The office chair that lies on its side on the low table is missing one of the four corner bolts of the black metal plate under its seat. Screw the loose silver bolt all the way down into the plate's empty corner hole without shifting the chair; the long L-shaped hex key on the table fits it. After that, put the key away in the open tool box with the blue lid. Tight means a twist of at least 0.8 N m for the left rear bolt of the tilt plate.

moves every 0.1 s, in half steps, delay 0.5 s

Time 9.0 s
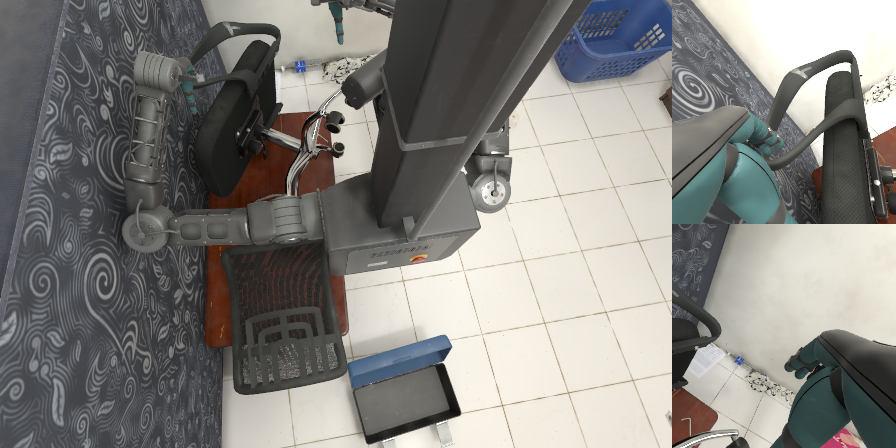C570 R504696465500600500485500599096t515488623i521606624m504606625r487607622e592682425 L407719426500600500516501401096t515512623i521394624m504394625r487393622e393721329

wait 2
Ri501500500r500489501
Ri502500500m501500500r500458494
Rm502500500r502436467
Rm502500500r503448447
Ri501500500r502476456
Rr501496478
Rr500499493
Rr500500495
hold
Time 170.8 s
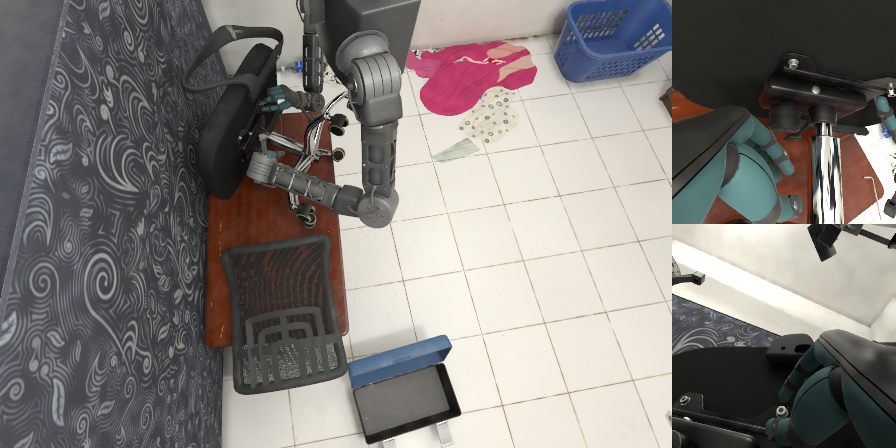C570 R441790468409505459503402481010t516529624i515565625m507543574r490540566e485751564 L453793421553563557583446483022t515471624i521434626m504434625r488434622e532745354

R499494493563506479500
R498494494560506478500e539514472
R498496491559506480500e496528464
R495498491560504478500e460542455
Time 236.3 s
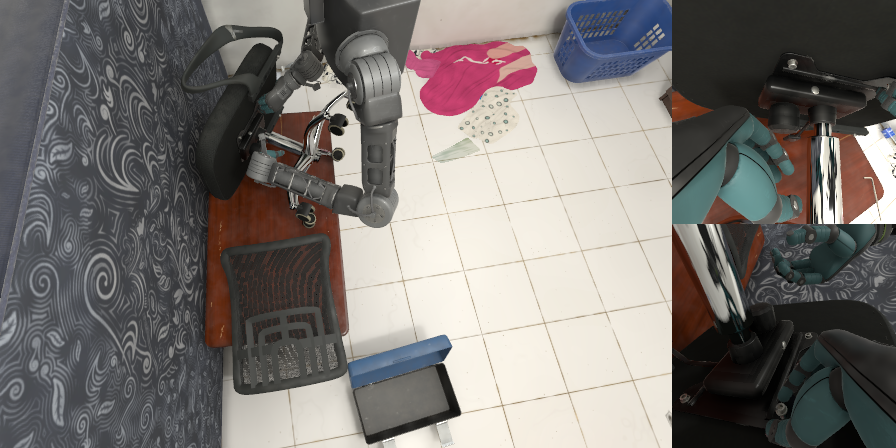C570 R440789468429562534464509407011t515528624i515565625m506543574r490540566e494749567 L453793422553563558583446483022t515471624i521434626m504434625r488434622e532745355

hold
hold
hold
hold
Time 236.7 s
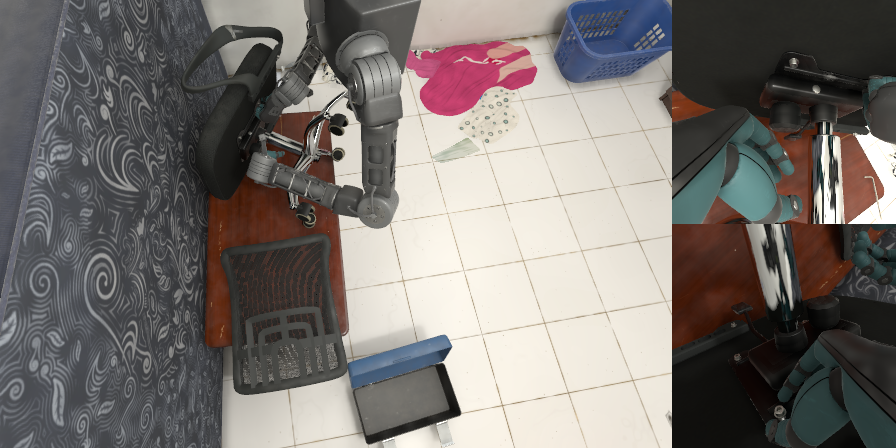C570 R439789467445544571469568433011t515528624i516565625m506543574r490540566e494761535 L453793421553563557583446483022t515471624i521434626m504434625r488434622e532745355

R500502497
hold
hold
hold
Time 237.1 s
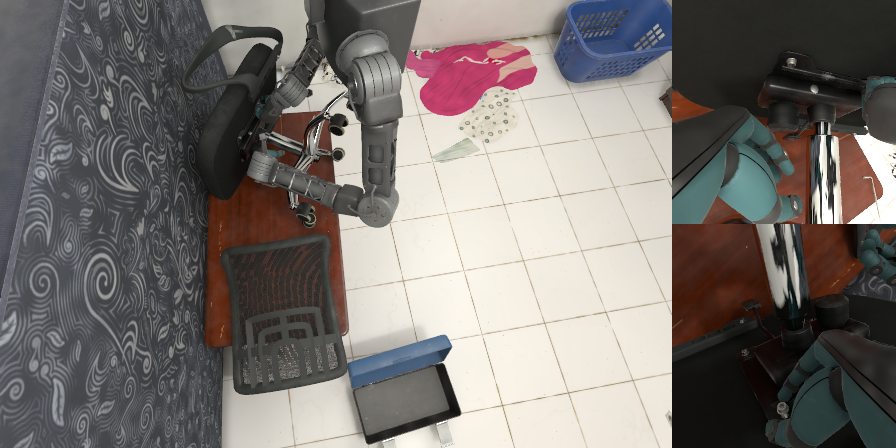C570 R439789468446543572469569435011t515528624i515565625m506543574r490540566e494762532 L453793422553563558583446483022t515471624i521434626m504434625r488434622e532745355

Rt500504500i500495500
hold
Ri500495500
Rt500503500i501495500
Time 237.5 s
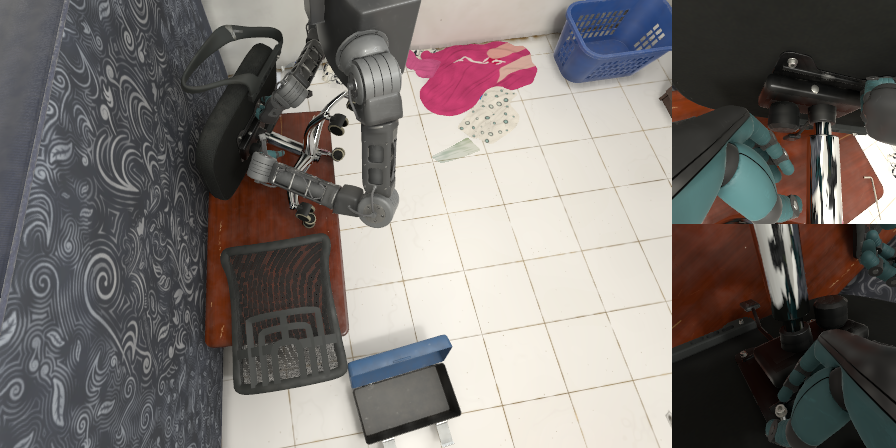C570 R439789467446543572469569435011t515528624i515565625m506543574r490540566e493762532 L453793421553563558583446483022t515471624i521434626m504434625r488434622e532745355

Rt500503500i501495500
Rt500503500i501495500
Rt500503500i500500499
Rt500503500
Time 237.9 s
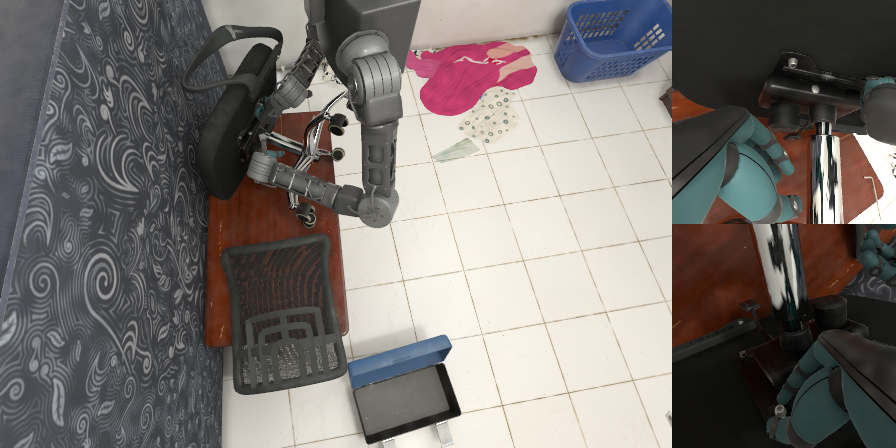C570 R439789467446543572469569435005t515532624i516560626m506543574r490540566e493762532 L453793421553563558583446483022t515471624i521434626m504434625r488434622e532745355

Rt500499500i500497499
Rt500503499i501492499m500500499r500500499
Rm500500497r500500497
Rt500504499
Rm500500497r500500497
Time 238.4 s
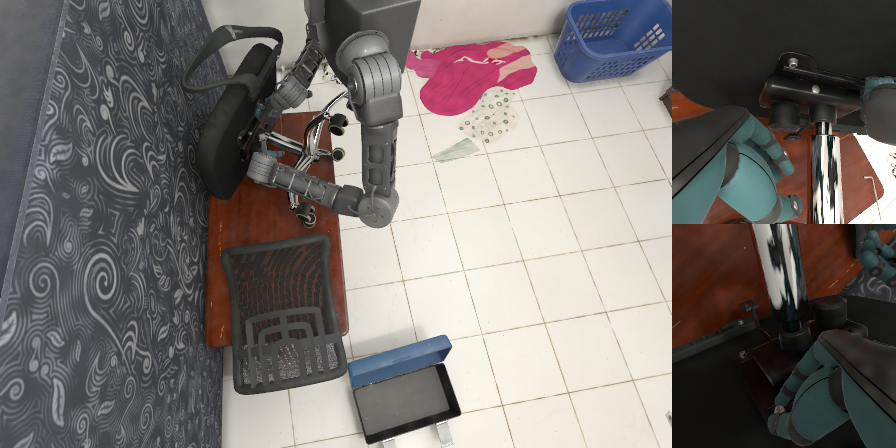C570 R439789467446543572469569435001t515535624i516558626m506543574r490540566e493762532 L453793421553563558583446483022t515471624i521434626m504434625r488434622e532745355

Rm500500497r500500497
Rt500504499i501493498m500500497
Rt500505498i501492497m500500497r500501498
R500498503490500503500t500503499i500494498m500500497
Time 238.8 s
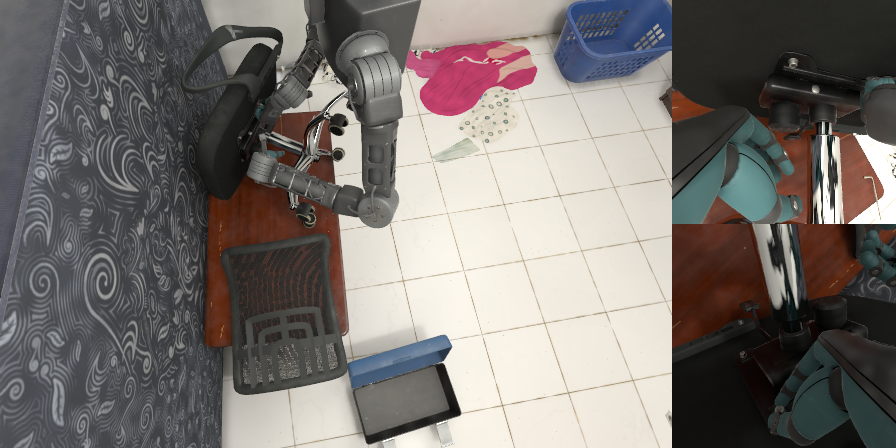C570 R439789467446543572469569435000t516535624i516557626m506544572r490540564e494762532 L453793421553563558583446483022t515471624i521434626m504434625r488434622e532745355

R501496504468496511500r500501499
R502494509450494518500
R502494509444494521500t500504499
R502496509444496521500i501493498
R501498507444494521500t501505499i502491497r500500499
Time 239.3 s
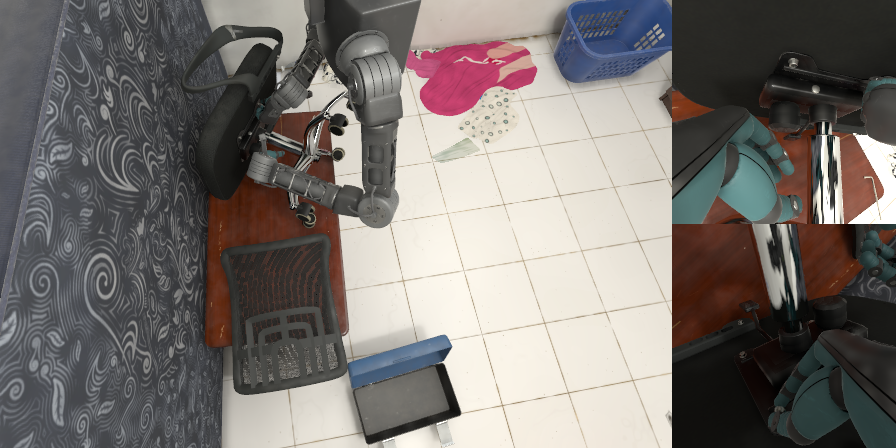C570 R439789467446543572469569435000t516536624i516556626m506544568r490541560e493762532 L453793421553563558583446483022t515471624i521434626m504434625r488434622e532745355

R502498509444494521500t501506498m500501499r500501498e488454598
R501500510443494522500t501508498i501490497m500501498
R501502510443494522500t501509497i501489496m500501497r500501498
R501502510443494522500t501510497i501488495
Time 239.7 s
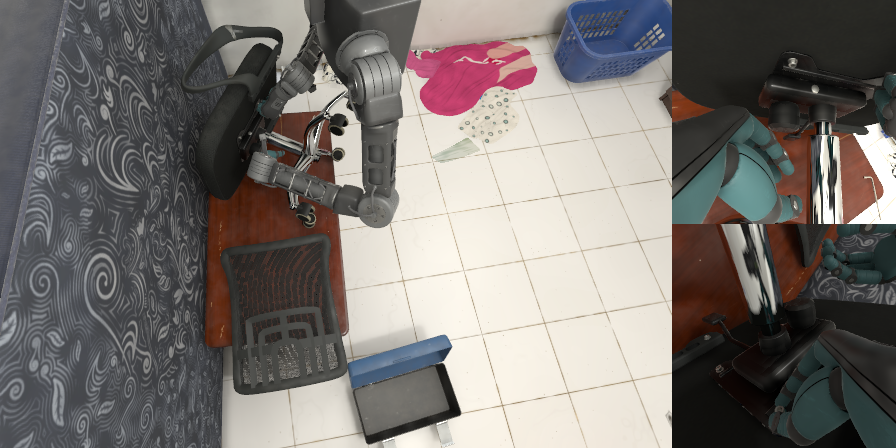C570 R439789467438557553465540415000t515536624i516557626m506544567r490542559e496759546 L453793421553563558583446483022t515471624i521434626m504434625r488434622e532745355

R499502508444496521500i502488495e486464548
R499504508444494521500m500500499r500500499
R501504507444494521500
R501504507444494521500
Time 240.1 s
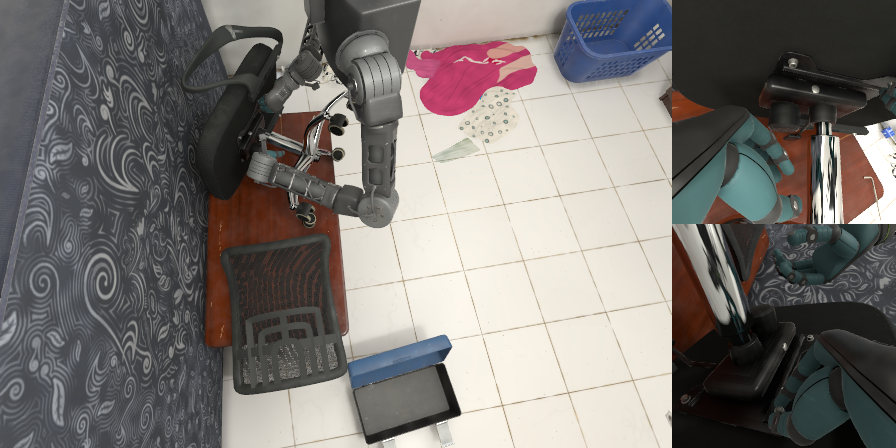C570 R439789468427563526466499406000t515536624i516556626m506545565r490542558e495750565 L453793421553563558583446483022t515471624i521434626m504434625r488434622e532745355

R501506507443494522500
R500506506443494522500
R500506506444494521500
R500506506444496521500
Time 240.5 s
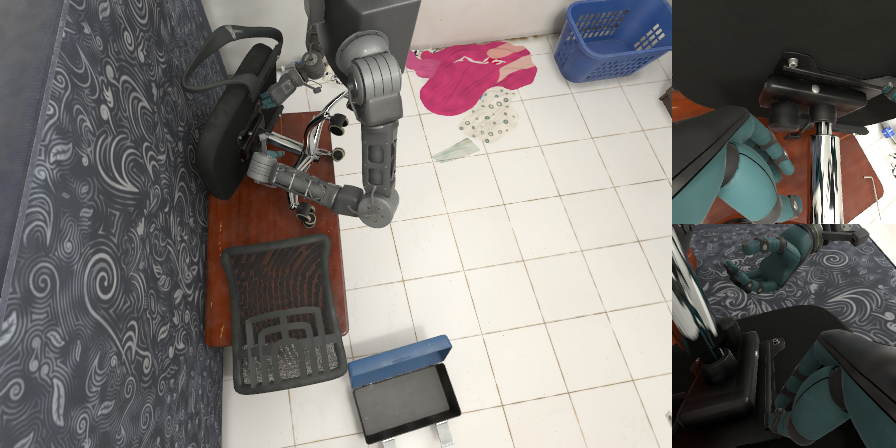C570 R439789468418557498473458413000t515536624i516555625m507545563r490543556e492742576 L453793421553563558583446483022t515471624i521434626m504434625r488434622e532745355

R500508506443496519500
R498508504443494519500t502509497i502490496
R498508504444494521500t502510497i502489496
R498510504444496521500
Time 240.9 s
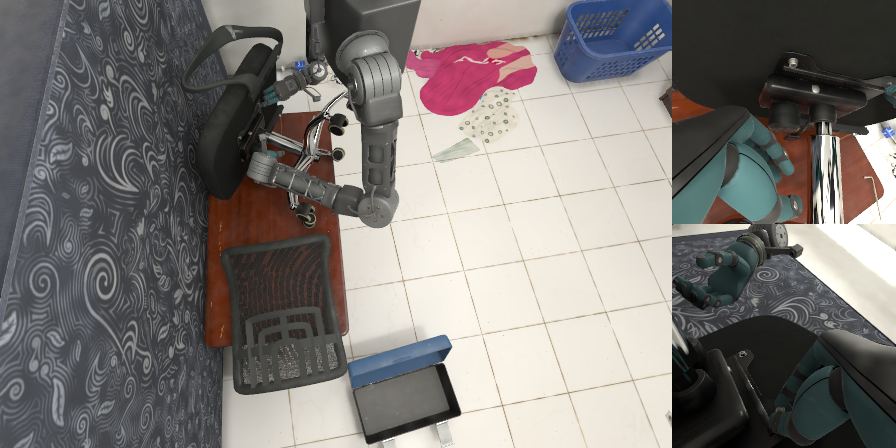C570 R440789468411539475485425436000t515536624i516555625m507545563r490543556e487742576 L453793421553563558583446483022t515471624i521434626m504434625r488434622e532745355

R497510503444496521500t501509497
R498510501446496519500
R498508501458496515500
R498504501477498506500
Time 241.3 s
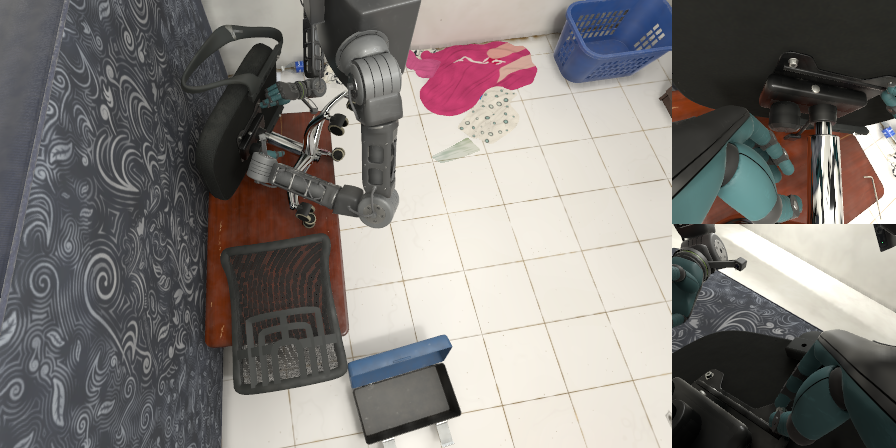C570 R440790468409513461499405470000t515536624i516555625m507545563r490543556e483749568 L453793421553563557583446483022t515471624i521434626m504434625r488434622e532745355

hold
hold
hold
Rt501504499i501494498
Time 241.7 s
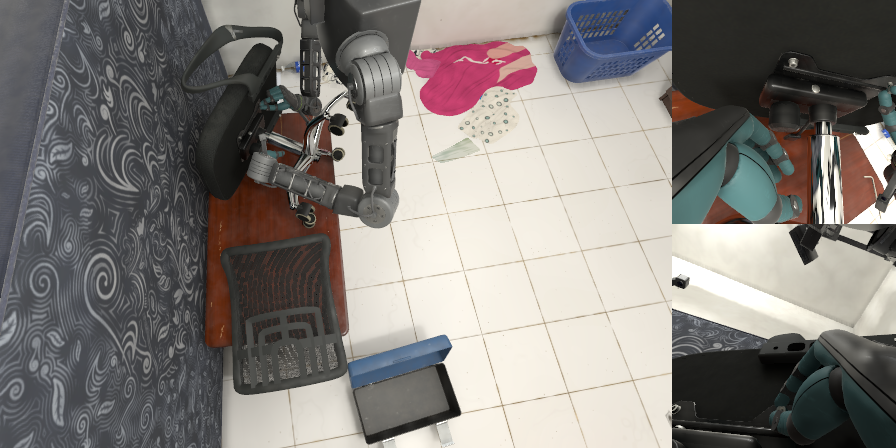C570 R439790468411484458514401508000t515537623i516556626m507545563r490543556e482757551 L453793421553563557583446483022t515471624i521434626m504434625r488434622e532745355

R498502504t499500500i500501500
Rt500498500i500502500
Rt500496500i500504500
Rt500492500i499507499m500500502r500499502
